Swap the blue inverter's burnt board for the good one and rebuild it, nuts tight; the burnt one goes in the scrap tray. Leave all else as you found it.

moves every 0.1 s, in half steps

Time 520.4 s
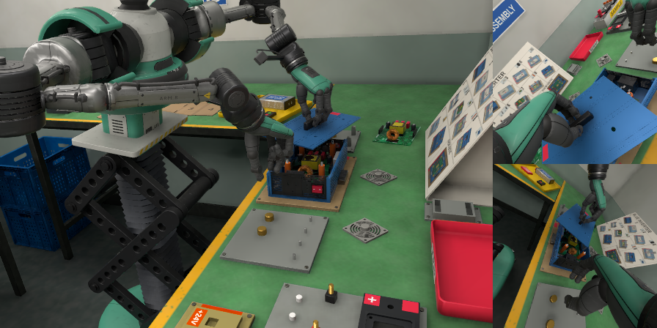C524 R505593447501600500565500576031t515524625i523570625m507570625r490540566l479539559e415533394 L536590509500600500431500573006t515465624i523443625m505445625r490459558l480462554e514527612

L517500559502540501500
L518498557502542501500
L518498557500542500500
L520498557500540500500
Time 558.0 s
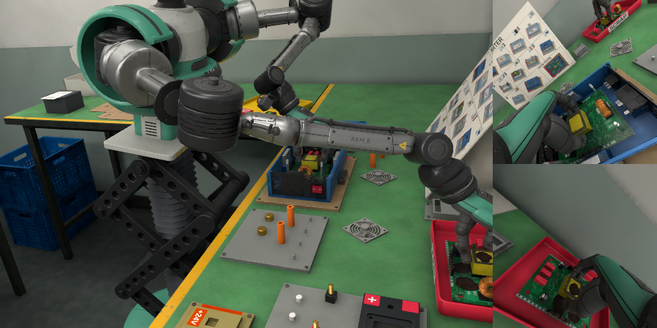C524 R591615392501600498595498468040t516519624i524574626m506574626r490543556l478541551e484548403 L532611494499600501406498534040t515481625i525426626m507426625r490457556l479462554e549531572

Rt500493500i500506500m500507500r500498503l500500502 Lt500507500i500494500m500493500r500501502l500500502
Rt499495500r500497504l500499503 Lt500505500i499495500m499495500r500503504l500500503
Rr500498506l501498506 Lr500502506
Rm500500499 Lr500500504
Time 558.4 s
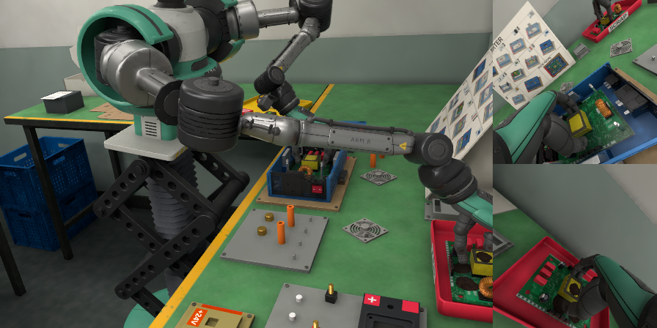C524 R591615392501600498595498468051t515514624i524579626m507580626r490540561l479540556e484548403 L532611494499600501406498534050t515486625i524421626m506421625r490460562l479462556e549531572

R500490500r500500502l500500503 L498490499r500500502l500500502e499488496
R500476500t500501500r500500502l500500502 L498474499t500499500r500500502
R500448500r500500502l500500502 L502448501500502500500r500500502
R500420500r500500502 L506422502r500500502l501499501
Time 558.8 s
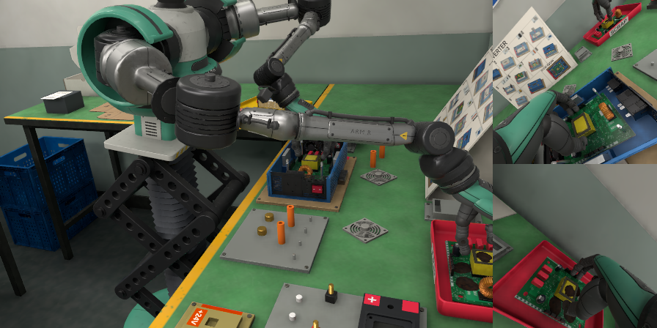C524 R591609392501600498595498468050t515514624i524579626m506579625r490540564l478539559e483547402 L533604494499600501406498535050t515486625i524421626m506421625r490460564l479462558e548528573

R492406506500496500500r500500502 L528420505500510500500r500500502
R477414516500486500500 L563444513500524500500l500499501e475468582
R460438526499476502500e455472467 L594472519500534500500e467482599
R447468535501468502500e447482467 L606488523500540500500e464498594
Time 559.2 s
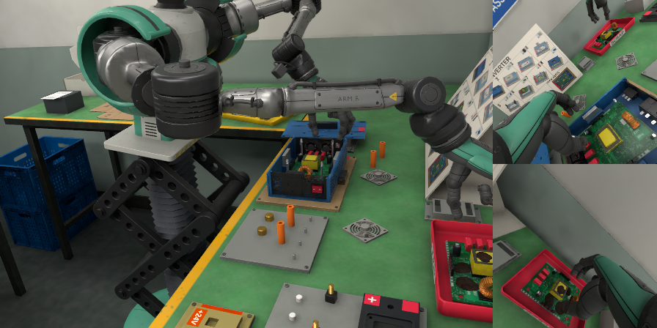C524 R585594396501600497598498479050t515514624i524579626m506579625r490540566l478540559e477540397 L546594497499600501414498550050t515486625i524421626m506421625r490460566l479461559e544521588

R441490542501462502500e442492470 L608494523500540500500e467506576
R437502543502460501500 L608498523499540498500e473506555
R437504543502458501500 L608500521499540498500
R437502541501460502500 L608500523501542498500
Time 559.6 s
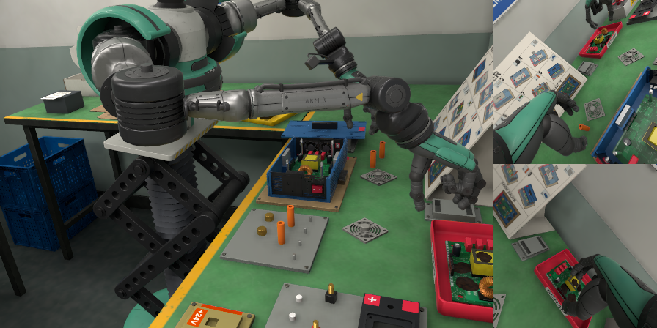C524 R573593404502600498600498507050t515514624i524579626m506579625r490540566l478540559e466540391 L567594501499600501431499572050t515486625i524421626m506421625r490460566l479461559e538522600

R438502543501460502500 L610498524501542498500
R438502543501460502500 L610498524499540498500
R437502543502458501500 L606498521499538498500
R437502543502458501500 L602500520500538500500
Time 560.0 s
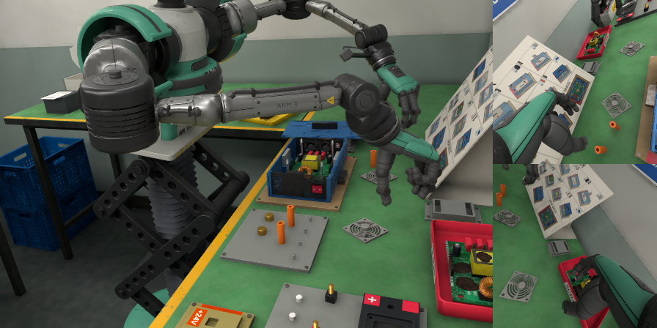C524 R560593413502600498594499534050t515514624i524579626m506579625r490540566l478540559e456540388 L589594505500600500453500588050t515486625i524421626m506421625r490460566l479461559e539524599

R437502543501460502500 L586500517500534500500
R438502543501460502500 L565500513501526498500
R438502543501460502500e466494495 L539498509501516498500
R436502545501460502500
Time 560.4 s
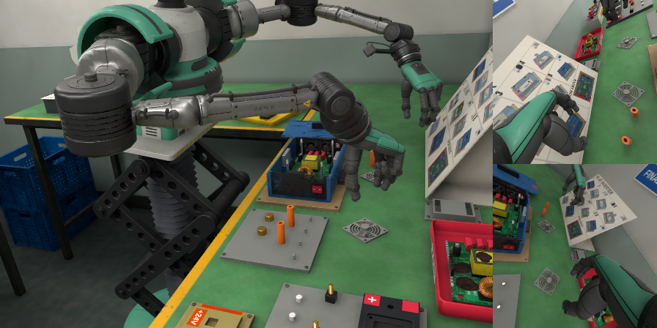C524 R548593421501600499581500558050t515514624i524579626m506579625r490540566l478540559e448540386 L601594508500600500467500595050t515486625i524421626m506421625r490460566l479461559e542529594

R437500543501460502500
R437502543501460502500
R444502539502464501500
R454502531502470501500
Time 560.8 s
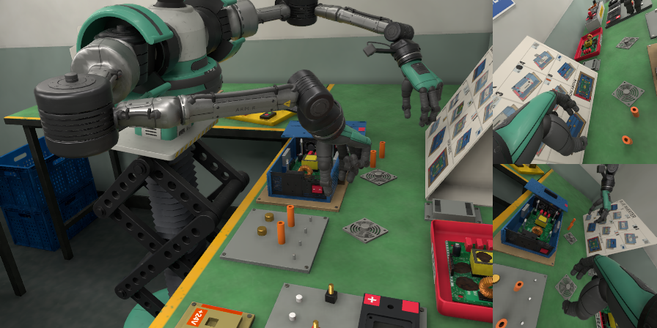C524 R536594429501600499564500577050t515514624i524579626m506579625r490540566l478540559e442540386 L601594507500600500468500595050t515486625i524421626m506421625r490460566l479461559e542529594

R469500521501480502500
L500500500
R497500503
R500500500500500500500
hold
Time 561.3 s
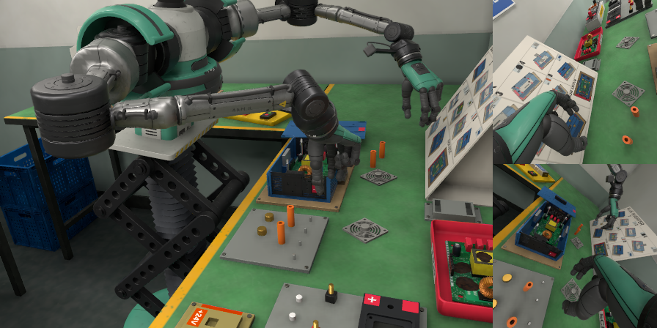C524 R533594431501600500559500581050t515514624i524579626m506579625r490540566l478540559e441540386 L601594507500600500467500595050t515486625i524421626m506421625r490460566l479461559e542529594

B499500500
B491502499
B476506496
B461511494
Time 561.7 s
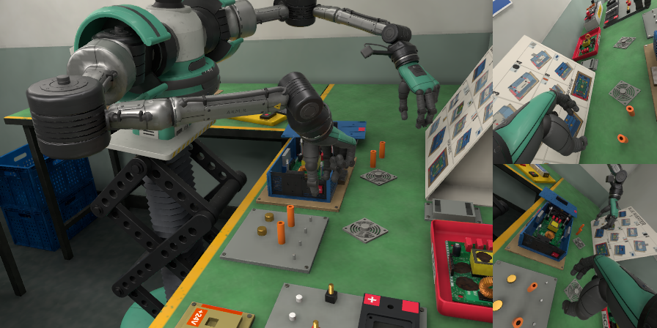C524 R529595432500600500559500580050t515514624i524579626m506579625r490540566l478540559e437540388 L598595509499600501468499595050t515486625i524421626m506421625r490460566l479461559e539529596

B452513493
B454512493
B464509494
B482505497
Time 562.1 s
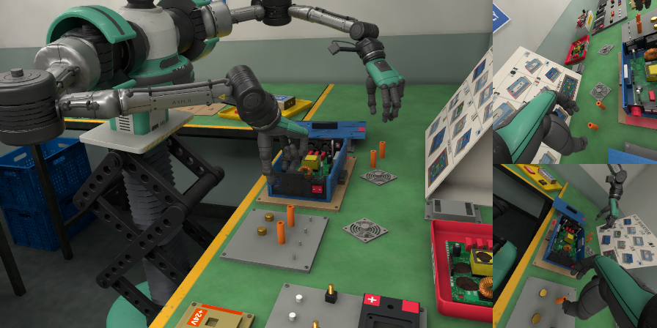C524 R510593443501600499561500579050t515514624i524579626m506579625r490540566l478540559e420540398 L580592518501600500470500595050t515486625i524421626m506421625r490460566l479461559e526529604

hold
hold
hold
hold
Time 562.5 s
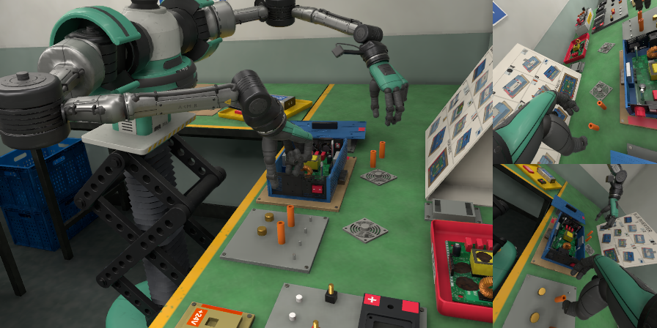C524 R513594441500600500561500579050t515514624i524579626m506579625r490540566l478540559e419540399 L583594516500600501470499595050t515486625i524421626m506421625r490460566l479461559e525529605

hold
hold
hold
hold
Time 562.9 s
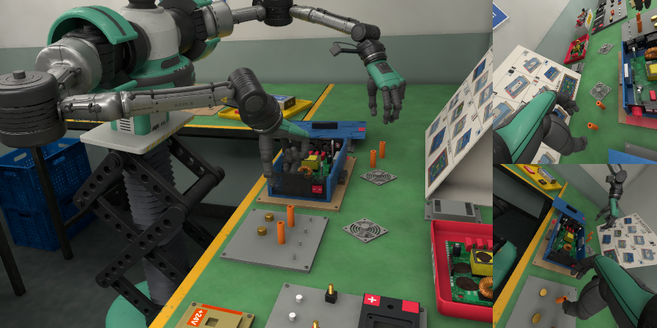C524 R512594442501600500561500579050t515514624i524579626m506579625r490540566l478540559e419540399 L582594517500600500470500595050t515486625i524421626m506421625r490460566l479461559e525529605

hold
hold
R505500491500498500500t500505500i499495500m500496500 L500504492500498500500t500495500i500505500m500505500
R510504480t500510500i499490500m500490500 L502514484500496500500t500490500i500510500m500510500
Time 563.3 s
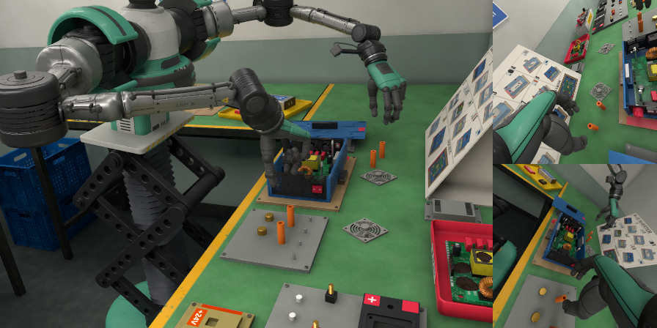C524 R513594441501600499560500580045t515517625i524576626m506577625r490540566l478540559e419540399 L582594516500600500469500595044t515483625i524424626m506423625r490460566l479461559e525529604

R513524476500496500500t500503500i500499500m500499500 L504536486500496500500t500497500i500502500m500501500
R511542482t501511498i500495499m500495499r500500499l501500499 L504552495t501488498i499506499m500505499r500500499l500500499
R506546491t500503500i500495500m500496500r500500501l500499501 L500550500t500497500i500505500m500505500r500500501l501500500
R501534498t500503500i500495500m500496500r500500501 L500536500t500497500m500505500r500500501
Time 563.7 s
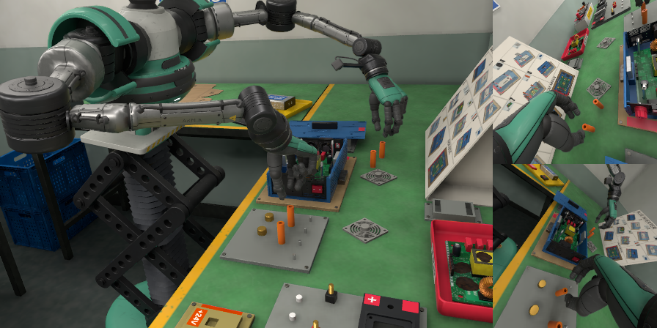C524 R515601438500600500559500581029t515525624i524569625m506570625r490540566l479539559e421542399 L583603515500600500468500595028t515474624i523432626m506430625r490460566l479461559e526533602

R498518499t499501501i500497500m500496501l500500501 L499518502i500501500m500501500l500500501
Rt500508498i500496499m500496499r500500499l500500499 Lt501488497i499506498m500505498r500500498l500500499
R500500500t500501500i500499500m500499500r500500499l501500500 Lt500499500i500501500m500502500r500500499l500500501
Rt501506499i500496500m500497499l500500499 Lt500496499i500503499m500502499l500500499
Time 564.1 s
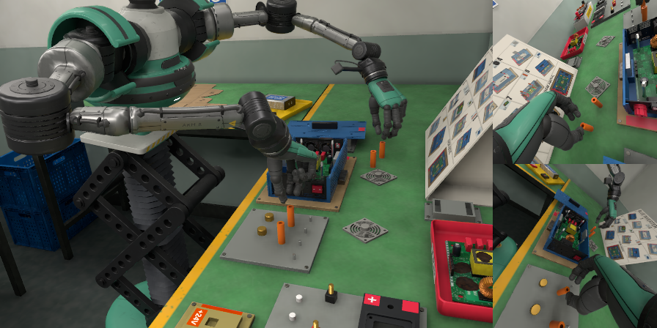C524 R514603438501600500559500581023t515529624i524567625m506567625r490540566l479539560e421542399 L583605515500600500468500595020t516470623i523435625m506434625r490460565l479461559e527534602

Rt500497501i500501501m500501501l501500500 L500498500t499505501i501498500m500499501r500500501l500500501
R500504500i500501500 L500502500i500498501
R502512501r500500501 L502512501
R502520499 L502522501i500499500
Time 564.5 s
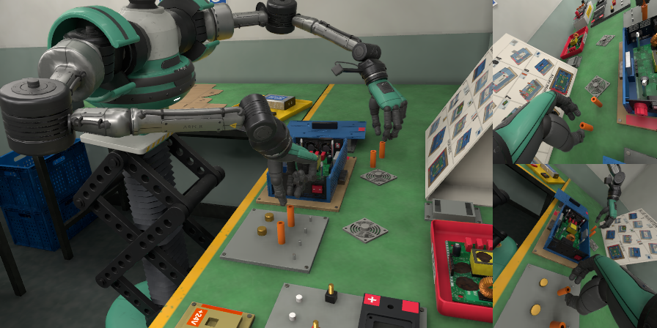C524 R515604438501600500559500581025t515527624i524567625m506567625r490540566l479539559e422543399 L583606515500600500468500595025t515473624i523433626m506433625r490460566l479461560e527534602

R502526499 L502528501
R501528498 L500528500
R500526500 L500524500e502504494
R499518502 L500518500
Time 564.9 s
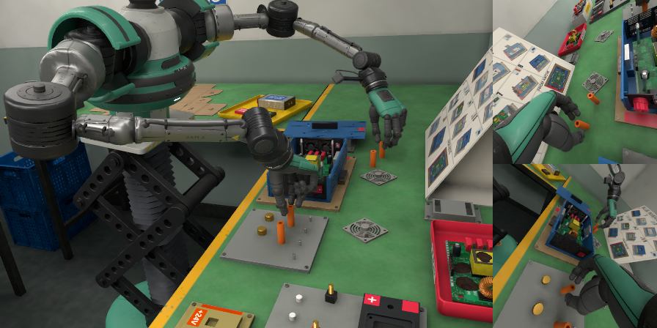C524 R515610438500600500559500581025t515527624i524567625m506567625r490540566l479539559e423544400 L583612515500600500468500595025t515473624i524433625m506433625r490460566l479461560e527537600

L500508500
hold
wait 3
Rt500503500i500498500m500497500 Lt500498500i500502500m500503500
Rt500505500i500495500m500495500 Lt500496500i500504500m500505500
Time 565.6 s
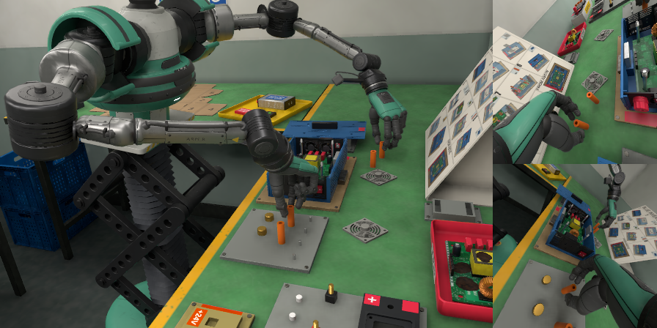C524 R515610438501600500559500581024t515527624i524567625m506567626r490540566l479539559e423545400 L583612515500600500468500595024t515473624i524433625m506434625r490460566l479461560e527537600

Rt500505500m500494500 Lm500505500
Rt500504500i500495500m500494500 Lt500497500i500504500m500505500
Rt500504500i500495500m500494500 Lt500497500i500504500m500505500
Rt500504500i500495500m500494500 Li500504500m500505500
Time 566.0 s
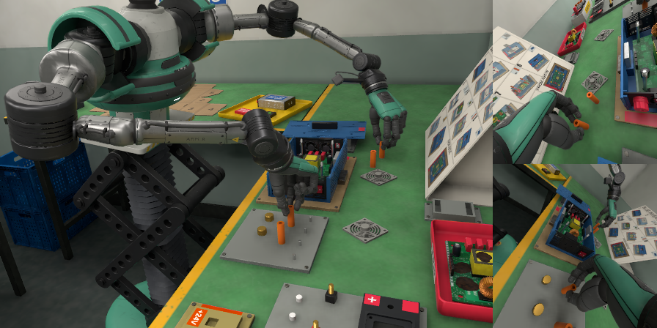C524 R515610438501600500559500581012t515533624i524560625m506559626r490540566l479539559e423545400 L583612515500600500468500595014t515469624i524439625m506440625r490460566l479461560e527537600

Rt500504500i500495500m500494500 Lt500497500i500504500m500505500
Rt500499500i500495500m500499499 Lt500497500i500504500m500505500
Ri500495500 Lt500497500i500504500m500505500
Rt500503499i500496500m500498499 Lt500501500i500505500m500500499
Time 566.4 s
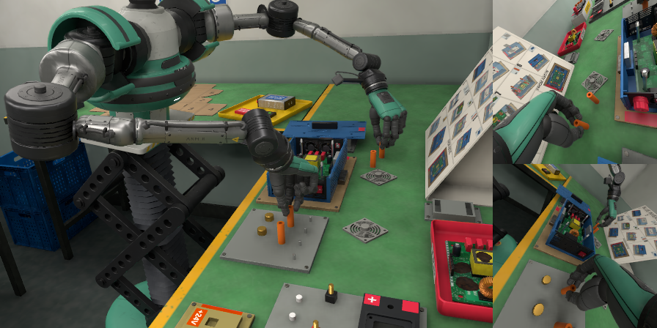C524 R515610438501600500559500581009t515532625i524555626m507557626r490540566l479539559e423545400 L583612515500600500468500595007t515467624i524443625m506445626r490460566l479461560e527537600

Rt500510498i499499499m499494499r500500499 Lt500499500i500501500m500501499
Rt501514496i499498498m499493498r500500497l500500498 Lt500493498i499501499m500504498r500500499l500500499
Rt501512497l500500497 Lt501487496i499503498m500506498r500500497l501500497
Ri499495498r500500497 Lt501489497
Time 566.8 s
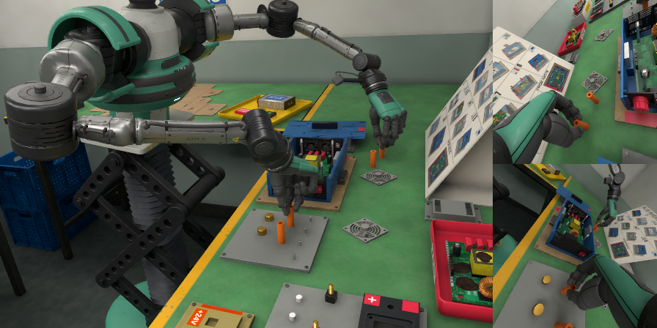C524 R515610438501600500559500581005t515535624i524555625m506556626r490540564l479539558e423545400 L583612515500600500468500595006t516466624i524444625m507446625r490460565l479461559e527537600

Rm500493497r500500497l501500497 Lr500500497l501499497
Rr500500497 Lr500500497l501500497
Rt501511496m500493496r500500497l500501498 Lr500500497l500500498
Rt501512496r500500497l500500498 Lr500500497l500500498
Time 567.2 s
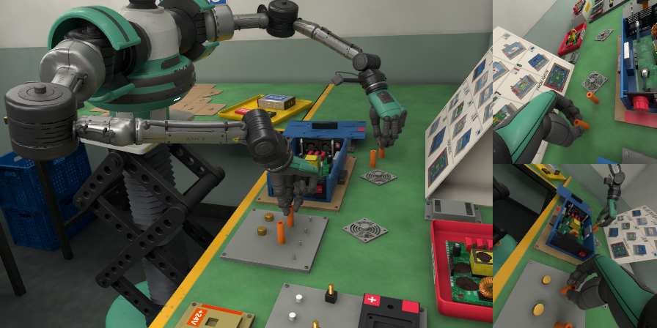C524 R515610438501600500559500581005t515535625i524555625m506556626r491540560l479539555e423545400 L583612515500600500468500595005t516465624i524444625m507446625r490460561l479461555e527537600

Rl500500498
Rr500501498l500501498 Lr500499497l500499498
R500490500i499494498m499492497 L500490500
R500474500t501513496r499501499l500501499 L500474500
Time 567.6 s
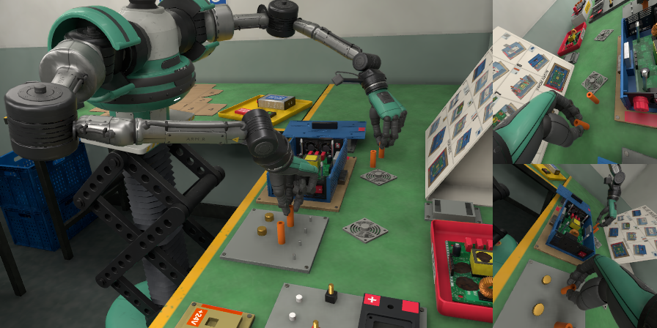C524 R515610438500600500559500581005t515535624i524555625m506556626r491540558l479540552e423545400 L583612515500600500468500595005t516465624i524444625m507446625r491459558l479460553e527536600

R500448500i498494498r499501499l500501499 L500446500t500491497m499506497r499499499l500499498
R498420501m500492496 L498418499
R505406512r500501499l500501499 L490398499e491454518
R517406529t501514496r500501499 L473396499r500499499e487450524
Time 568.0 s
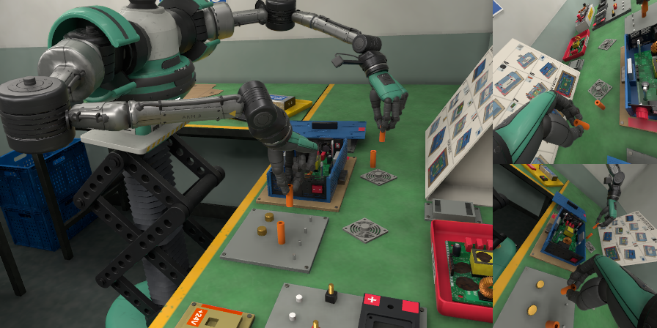C524 R515596438501600499559500581005t515535624i523554625m506555626r490541557l478541551e422541399 L582598515500600500468500595005t516465624i524444625m506447625r490458557l478459551e526531603

R532432556t501515495e545484502 L447420498
R547466579r500502499e567492506 L414462497
R557490596 L391490497t500489497i499505498m500506497
R560500601 L381500497t500488496i498506498m500507497
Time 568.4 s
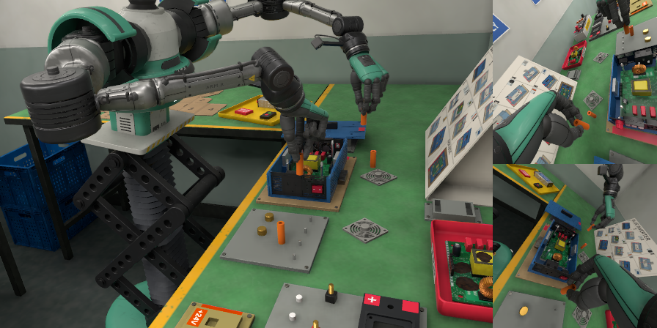C524 R523587453500600499559500581005t515535624i523555625m506555626r490543556l478542551e434540401 L567588515501600501468500595005t516465624i524444625m506447625r490458556l478459551e521524611

R558500599 L381498497t500487496e475488539
R555500594 L379500496e479486532
R545502579 L383500495m499507496
R533508555 L387502496499500502500
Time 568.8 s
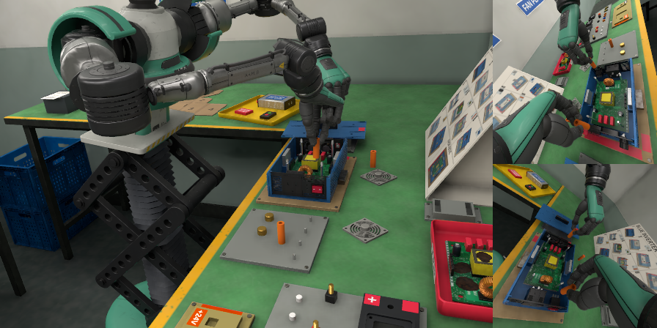C524 R534587472500600499559501581005t515535624i523555625m506555626r490543556l478542551e451540407 L543587514501600501468500595005t516465624i523444625m507447625r490458556l478459551e517522618

R519508530 L407504498
Rm499491495 L435506497
L464508496
L484504498
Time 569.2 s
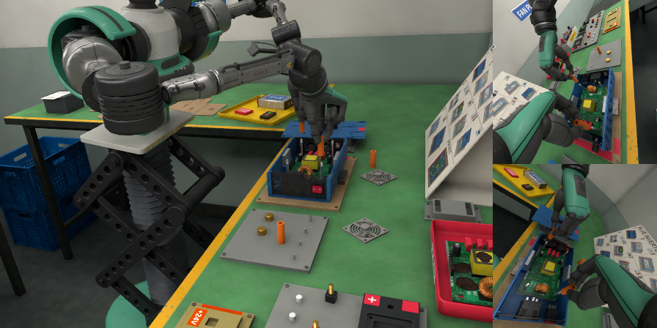C524 R537588475500600499559500581004t515535624i523555625m505555625r490543556l478542551e454541409 L529589514501600500467500595005t516465624i523444625m507447625r490458556l478459551e515523620

hold
hold
R500508500502500499500 L501510502497500497500
R500514500 L499520502495500495500
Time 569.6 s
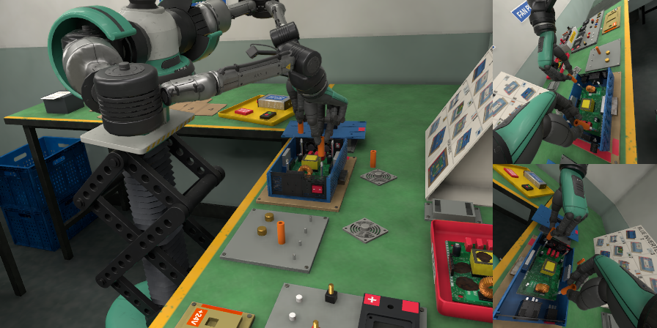C524 R537589475501600501559499581004t515535624i523555625m505555625r490543556l478542551e454541408 L529590514502600499467501595005t516465624i523444625m507447625r490458556l478459551e515524620

R500520500502500499500 L499524502495500496500
R500518500502500499500t500514495i499493497 L499518502497500497500
R500516500 L501514502
R500510500 L500512500e502498501
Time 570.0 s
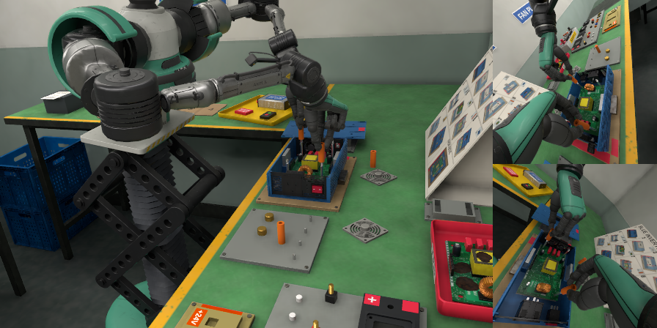C524 R537593476502600502559498581004t515535624i524554625m505555625r490543556l478542551e453544408 L529594514503600497467504594005t516465624i523444625m507447625r490458556l478459551e515526621

R500510500 L500508500e502498494
R500510500 Le501500496
hold
hold
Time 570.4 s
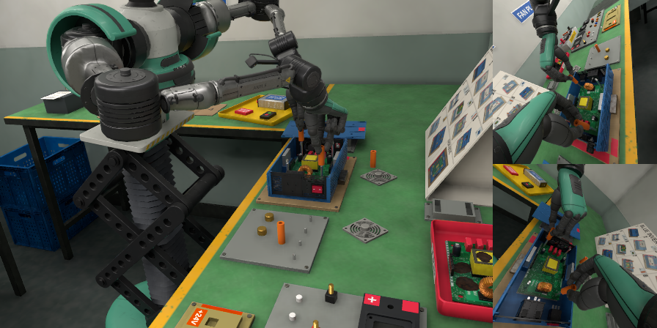C524 R537594476501600502559498581004t515535624i524554625m505555625r490543556l478542551e453544409 L528595514503600497467504594005t516465624i523444625m507447625r490458556l478459551e515526621

hold
hold
Lt499487496i500506498m499508496
R498506499 L498506499
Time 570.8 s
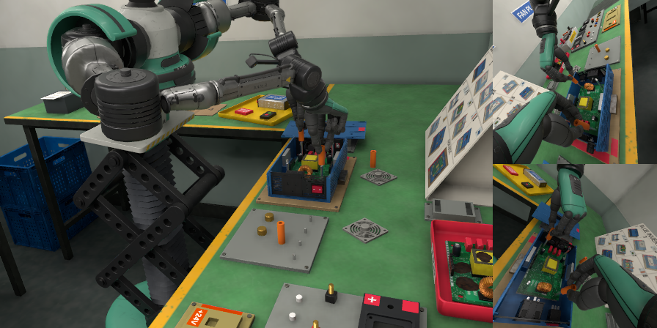C524 R537594476502600502559498581004t515535624i524554625m505555625r490543556l478542551e453544409 L529594514503600497467504594004t516465624i524444625m507447625r490458556l478459551e515526621

R500520500 L498520499
R500534500 L500534500
R500542500 L500542500
R500544500 L500544500
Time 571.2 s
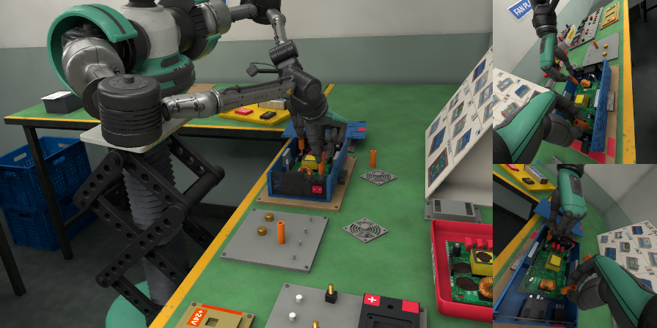C524 R537601475501600502559498581004t515535624i524554625m505555625r490543556l478542551e453546409 L528601514503600497467504594004t515465624i525444625m507447625r490458556l478459551e516528620

R500540500 L500540500
R500530500 L500528500e506508491
L499514502e503500497
hold
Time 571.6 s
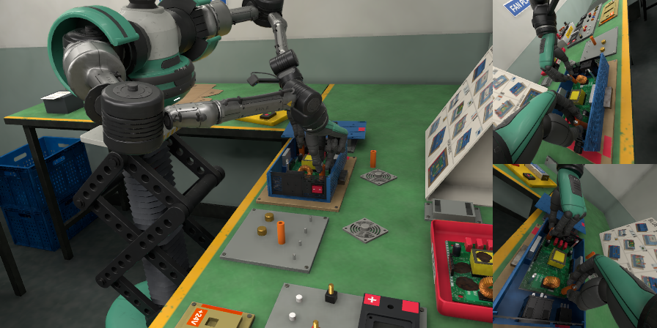C524 R537606475502600502559498581004t515535624i524554625m505555625r490543556l478542551e453549410 L529606514503600497467504594004t515465624i525444625m507447625r490458556l478459551e517530618

hold
hold
Rt500511497i498496499m500493497 Lt500490497i499503499m499506497
Rt500504499i499499500m500498499 Lt500497499i500501500m500502499
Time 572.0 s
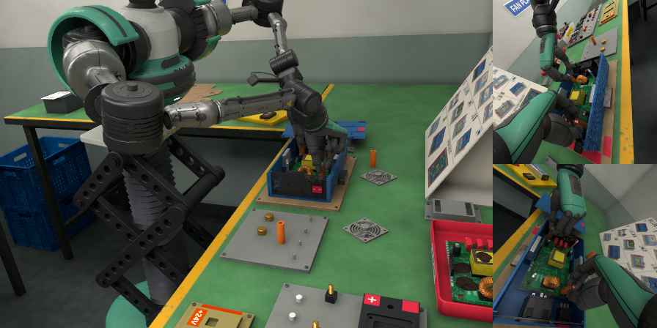C524 R537606475502600502559498581005t515535624i524554625m505555625r490543556l478542551e453549410 L529606514503600497467504594005t515465624i525444625m506447625r490458556l478459551e517530618

Rt500499500i500500499m500501500 Lt500501500i500499500m500499500
Rt500499500i501501500m500501500 Lt500501500i500499500m500499500
Rt500498500i500502500m500501500 Lt500502500i500498500m500498500
Rt500498500i500502500m500502500 Lt500502500i500498500m500498500
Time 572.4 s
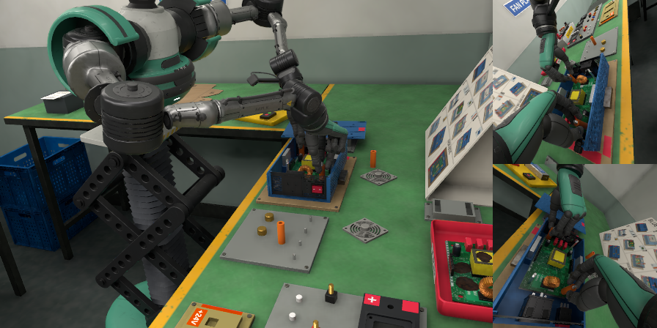C524 R537606475502600502559498581009t515532625i524556625m505557626r490543556l478542551e453549410 L529606514503600497467504594009t515467624i525442625m506444625r490458556l478459551e517530618

Rt500495500i500507500m500507500r500499501l500499501 Lt500506500i500494500m500493500r500501501l500501501
Rt500493500i500510500m500510500r500499502 Lt500507500i500492500m500489500r500503503l501502503
Rt500496500r500498506l501498505 Lt500505500i499493500r500501506l500502505
Rm501504500r500499504l501499504 L500500500t499504500r500501505
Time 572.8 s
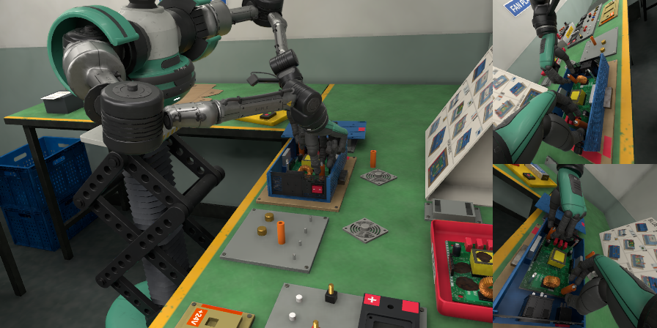C524 R537606475502600502559498581024t515527625i524566625m505567626r490541560l479540554e453549410 L529606514503600497467504594023t516472624i524434625m506434625r490460561l478461555e517530618

Rr500499507l501498504 Lt498504501l500500502
R499500502r500499505l501498503 Lt498504501r500500502l501500502
R499498502r500499503 L500498500t498504501r500500502
R499482502r500500502l500500502 L500484500t498505501r500500502
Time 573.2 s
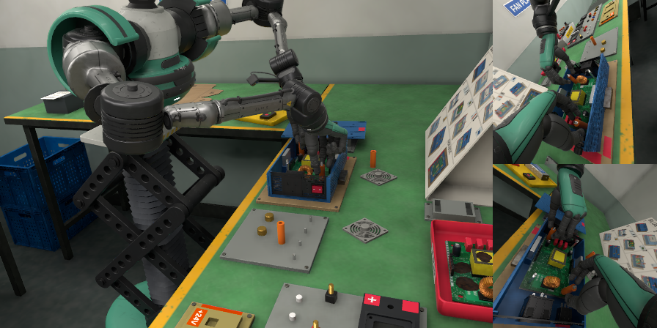C524 R537606476502600502559498581025t515527625i524566625m506567626r490540565l479538558e453549410 L528606513503600497467504594024t516473624i524433625m506433625r490460564l479461557e517530618

R499464498e498480493 L502464501r500500502l500500502
R492440485e489470487 L516442496500506500500t499501500r500500502
R481432470l500501501e474470481 L536432491500512500500t500498500l500500502
R467448439e449478474 L567450481502520501500
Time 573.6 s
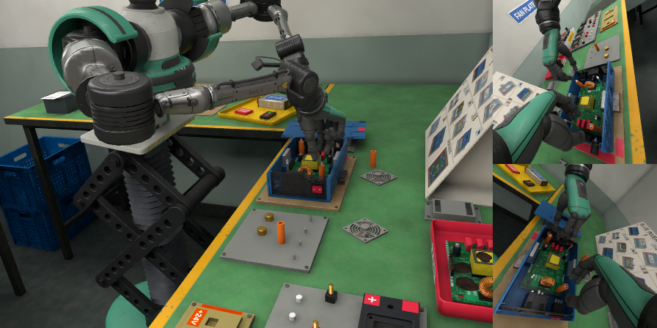C524 R535595472502600502559498581025t515527625i524566625m506567626r490541566l479539559e451544407 L533595513503600497472504596027t514475625i524433625m506433625r490460566l478461559e516526619

R453478413e427488470 L596478474504528501500t501498500
R445500396499500502500e417494471 L614498469504534501500
R443502395e418490475 L617500468504536501500
R443500397 L614500469503536503500
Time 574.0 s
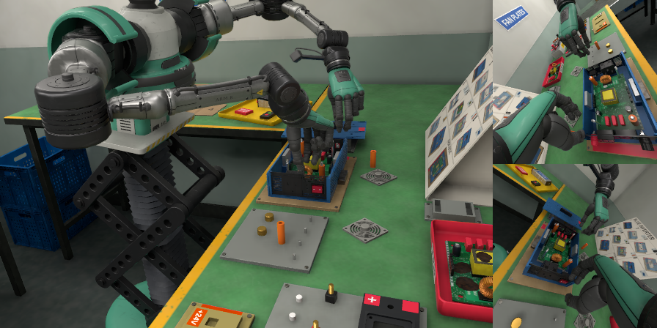C524 R524594451502600501559498581025t515527625i524566625m506567626r490541566l479539560e435542401 L555594506501600500495500600026t515474625i524433625m506433625r490460566l478461560e523524608

R443500397498500501500 L610502470501534502500
R443498397 L594524476500532500500
R444502400 L569550482501528498500
R452520410499500502500 L539558492502520499500
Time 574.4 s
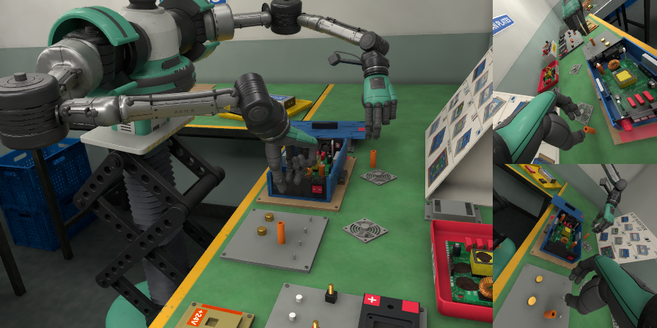C524 R513594431502600500559499581025t515527625i524566625m506567626r490541566l479539560e419540399 L572600501500600500516500599026t515474625i524433625m506433625r490460566l478461560e530534592

R462538427 L515548498
R476546458 L503528503501504498500
R490542483498500501500
R498526499
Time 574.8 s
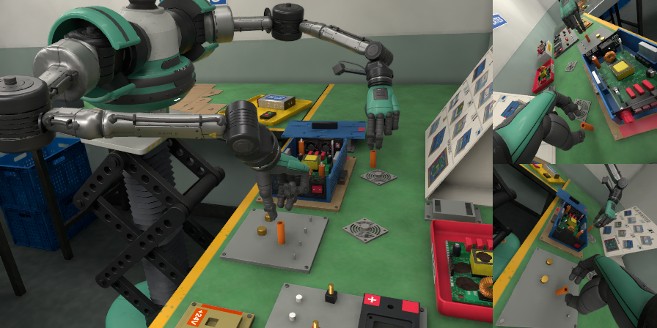C524 R509603423501600500559500581025t515527625i524566625m506567626r490541566l479539560e414541399 L573605501500600500520499598026t515474625i524433625m506433625r490460566l478461560e530538588

hold
hold
hold
R500508500 L500508500e501496496
R500516500 L500516500
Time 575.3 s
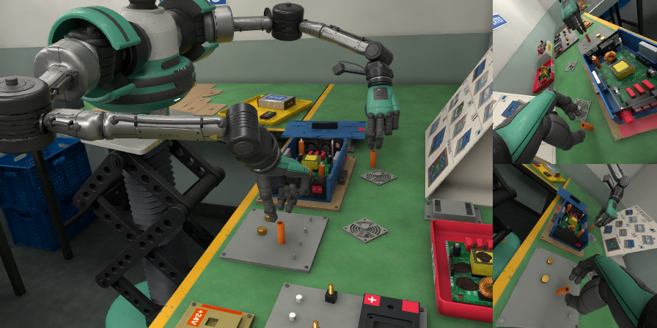C524 R509603423501600499559500581025t515527625i524566625m506567626r490541566l479539560e415541399 L573606501501600500519499598026t515474625i524433625m506433625r490460566l478461560e530538588

R500526500 L500524500
R500526500 L498528499
R500526500 L498528499
R499522502 L500522500
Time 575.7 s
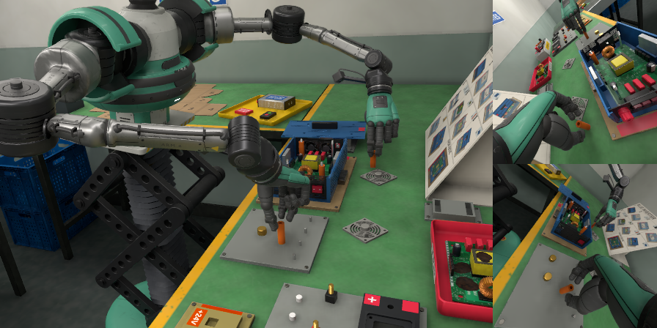C524 R509609423501600499559500581025t515527625i524566625m506567626r490541566l479539560e415543399 L573611501500600500519499598026t515474625i524433625m506433625r490460566l478461560e530540587

R500514500
L500504500
hold
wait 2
Rt500504500i500498501m500496500 Lt500496500i500503500m500503500
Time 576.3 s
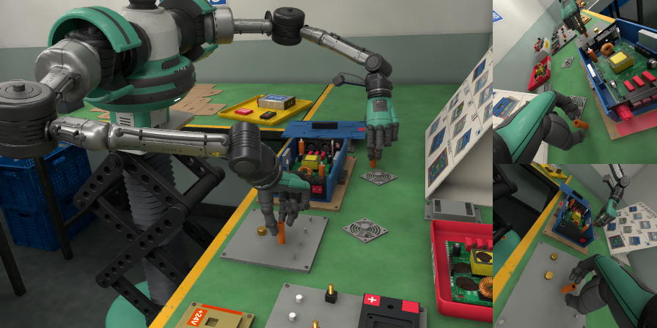C524 R509611423501600499559500581025t515527625i524566625m506567626r490541566l479539560e416543399 L573613501501600500519500598026t515474625i524433625m506433625r490460566l478461560e530541587

Rt500506500i500496501m500494500 Lt500493500i500505500m500505500
Rt500506500i500495500m500494500 Li500505500m500505500
Rt500505500i500492500m500494500 Lt500494500i500505500m500505500
Rt500505500i500493500m500494500 Lt500494500i500505500m500505500
